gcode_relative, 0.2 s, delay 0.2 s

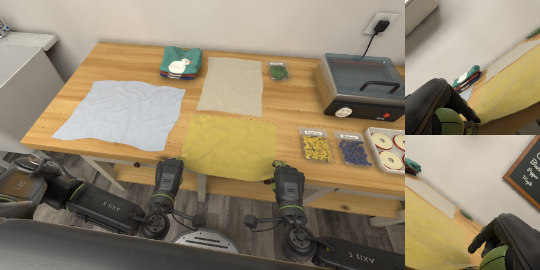R 369 -180 865, 65 -1 -76, 76 0 65, 10, tips 15 29 125, 15 65 125, 6 44 74, -10 40 66, -22 39 59. L 355 116 849, 64 -1 -77, -77 0 -64, 0, tips 8 -45 124, 17 -52 126, 6 -46 64, -10 -43 56, -22 -42 51. Base. Head 8 56. Camera 104 10 1426, 55 8 -83, 14 -99 0

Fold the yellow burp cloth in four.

T1 G91 G1 X-0.3 Y-0.7 Z-0.8 A0.0 B0.0 C0.0 S0.0
T1 M100 (thumb) 0.8 3.0 0.0
T1 M100 (index) 1.1 -3.1 0.1
